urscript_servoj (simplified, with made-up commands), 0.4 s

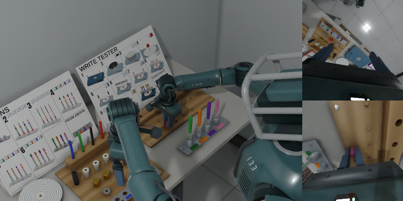R joints 51 61 -56 90 -108 89 -35, 467 -384 884, 0 0 -100, 87 -50 0, 16. L joints 127 27 -103 87 -58 96 -122, 452 110 1203, 0 0 -100, 0 100 0, 110. Torso joints 426. Base. Camera 144 819 2134, 23 -71 -67, -96 -27 -4
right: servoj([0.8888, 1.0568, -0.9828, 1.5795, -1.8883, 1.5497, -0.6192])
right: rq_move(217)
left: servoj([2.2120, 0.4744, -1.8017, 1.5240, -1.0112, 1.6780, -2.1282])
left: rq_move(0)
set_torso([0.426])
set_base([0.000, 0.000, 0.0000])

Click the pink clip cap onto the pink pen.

right: servoj([0.9093, 1.0683, -0.9735, 1.5991, -1.8733, 1.5796, -0.6213])
right: rq_move(255)
left: servoj([2.2123, 0.4752, -1.8016, 1.5251, -1.0111, 1.6778, -2.1278])
set_base([0.000, 0.000, 0.0001])
